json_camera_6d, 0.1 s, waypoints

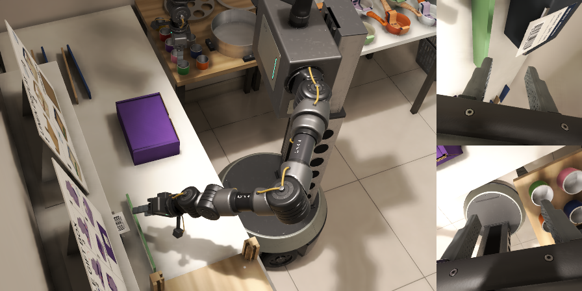R -152 -349 2140, -6 61 79, -21 -78 59, 80. L -242 210 1803, -81 20 55, -59 -22 -78, 44. Base. Camera 1675, 6 -61 -79
{"right": {"position": [-0.152, -0.349, 2.140], "rotation": [-0.975, 0.130, -0.178, -0.211, -0.782, 0.587], "gripper": 0.080}, "left": {"position": [-0.242, 0.210, 1.803], "rotation": [0.035, 0.956, -0.293, -0.587, -0.217, -0.780], "gripper": 0.044}, "base": [0.000, 0.000, 0.000]}

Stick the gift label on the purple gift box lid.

{"right": {"position": [-0.153, -0.349, 2.140], "rotation": [-0.975, 0.137, -0.175, -0.216, -0.775, 0.594], "gripper": 0.080}, "left": {"position": [-0.260, 0.224, 1.804], "rotation": [0.036, 0.955, -0.295, -0.593, -0.217, -0.775], "gripper": 0.044}, "base": [0.000, 0.000, -0.001]}
